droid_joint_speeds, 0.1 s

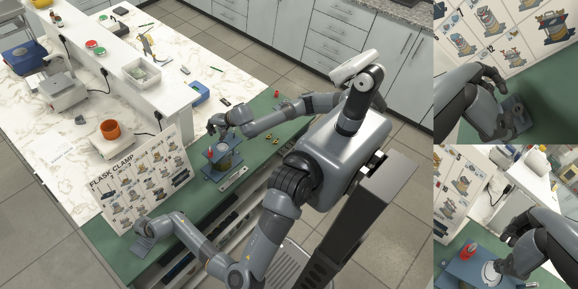R joints 46 21 -64 111 14 -96 79, 505 79 1139, 2 3 -100, 100 2 2, 31, tips 16 23 123, 26 71 124, 6 71 124, -13 41 62. L joints -20 51 -3 99 34 -40 25, 446 513 943, 0 0 -100, -98 -21 0, 17, tips 17 -23 107, 26 -70 109, 6 -44 75, -13 -40 67. Torso joints 868. Base. Camera -144 700 2180, 46 -44 -78, -69 -72 0

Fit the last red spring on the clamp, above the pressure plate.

[-0.23, 0.59, 0.26, 0.37, 0.14, 0.17, -0.22, 0.66, 0.000, 0.000, 0.000, 0.000, 0.000, 0.000, 0.000, 0.000, 0.000, 0.001, -0.003, 0.010, -0.01, 0.03, 0.02, 0.00, 0.06, 0.00, -0.02, 0.82, 0.000, 0.000, 0.000, 0.000, 0.000, 0.000, 0.000, 0.000, 0.000, 0.000, 0.000, 0.000, -0.013, 0.000, 0.000, 0.00]
